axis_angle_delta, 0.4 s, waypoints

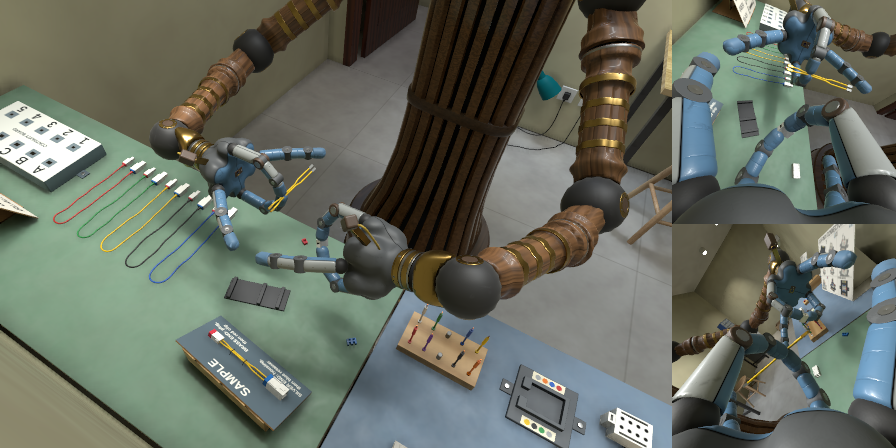R 735 -121 1020, 0 100 0, 0 0 -100, 0, tips 0 -6 161, 137 0 165, 0 8 163, -138 0 164. L 775 -23 995, -13 -88 -45, -47 -34 81, 8, tips 0 14 161, 117 0 177, 0 -14 161, -117 0 177. Base. Camera 1151 198 1577, -57 -29 -77, -51 86 6

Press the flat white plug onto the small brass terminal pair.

right position: 0.0 3.9 0.0; rotation: 0.27 0.03 -0.96 0.1; gripper: 0.0; thumb: 0.0 0.2 -0.1; index: -0.1 0.0 0.0; middle: 0.0 -0.4 -0.2; ring: 0.0 0.0 0.0
left position: 2.1 1.6 1.8; rotation: -0.63 0.73 0.28 26.2; gripper: 0.0; thumb: 0.0 -1.3 -1.0; index: 0.0 0.0 0.0; middle: 0.0 2.0 -1.6; ring: 0.0 0.0 0.0
base: 0.0 0.0 0.0
